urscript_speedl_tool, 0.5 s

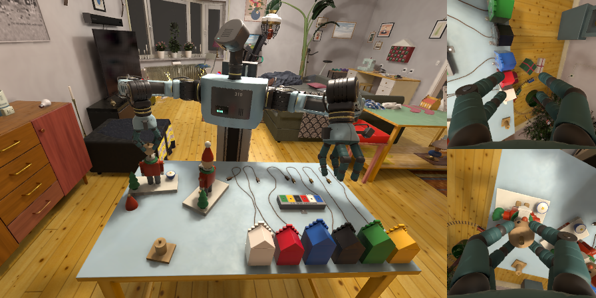R -282 397 703, 1 100 0, 92 -1 39, 20, tips 19 -18 130, 19 19 130, -19 19 130, -19 -19 130. L 326 306 434, 2 88 -47, 4 -47 -88, 52, tips 18 34 131, 19 -34 131, -19 -34 131, -19 34 131. Base. Camera 607, 2 49 87, 100 -5 0

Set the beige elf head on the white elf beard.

speedl(in_tool([0.000, 0.003, 0.039, 0.00, 0.00, 0.00]), a=5) # right
rq_move(244) # right
set_thumb([0.000, 0.006, -0.004]) # right
set_index([0.000, -0.008, -0.009]) # right
set_middle([0.000, -0.008, -0.008]) # right
set_ring([0.000, 0.007, -0.010]) # right
speedl(in_tool([0.001, 0.000, 0.000, 0.00, 0.00, 0.00]), a=5) # left
rq_move(135) # left
set_thumb([0.000, 0.000, 0.000]) # left
set_index([0.000, 0.000, 0.000]) # left
set_middle([0.000, 0.000, 0.000]) # left
set_ring([0.000, 0.000, 0.000]) # left
set_base([0.000, 0.000, 0.000])
